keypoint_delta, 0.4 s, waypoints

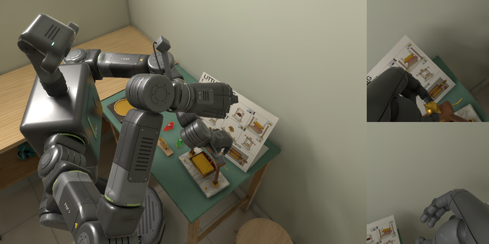R 82 478 462, 22 82 54, 98 -20 -9, 22, tips 15 28 125, 24 65 126, 7 65 125, -10 40 66, -22 39 60. L 138 842 534, 3 100 2, -84 3 -54, 7, tips 16 -31 124, 16 -62 125, 6 -45 63, -10 -43 56, -22 -42 51. Base. Camera 1110, 0 77 63, 100 0 0

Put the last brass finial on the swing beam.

R500500500496501500505499500t500499500i500500500m500500500r500500500l500500500 L500511500507500505496500498t502483494i503517494m500500500r500500500l501500500 B500500500
